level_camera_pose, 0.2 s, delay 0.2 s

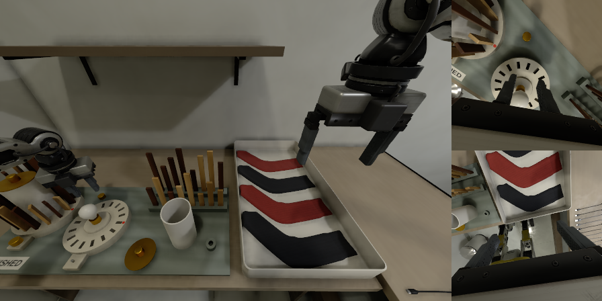R 203 172 221, 0 100 0, 100 0 -2, 110. L -467 401 336, -6 99 11, 88 0 47, 40. Base. Camera 547, 0 58 82, 100 0 0
R551543305500600500600500498110 L383600334494599511588500547040 B500500500

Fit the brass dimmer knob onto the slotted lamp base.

L377608343483597519573500568040
